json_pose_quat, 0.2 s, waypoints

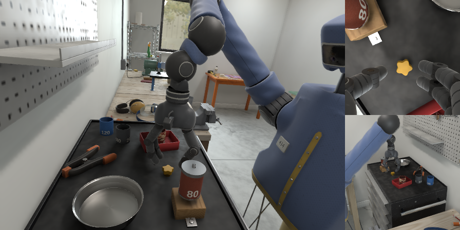R 593 51 59, 0 0 -100, 90 -44 0, 53, tips 0 -38 176, 15 37 178, -15 37 178. Camera 685 535 385, -16 -92 -36, -99 13 10
{"arm": {"position": [0.593, 0.051, 0.059], "rotation": [0.002, -0.847, -0.531, -0.001], "gripper": 0.053, "thumb": [0.000, -0.038, 0.176], "index": [0.015, 0.037, 0.178], "middle": [-0.015, 0.037, 0.178]}}

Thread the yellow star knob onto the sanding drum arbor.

{"arm": {"position": [0.594, 0.050, 0.042], "gripper": 0.044, "thumb": [0.000, -0.034, 0.176], "index": [0.015, 0.033, 0.178], "middle": [-0.015, 0.033, 0.178]}}
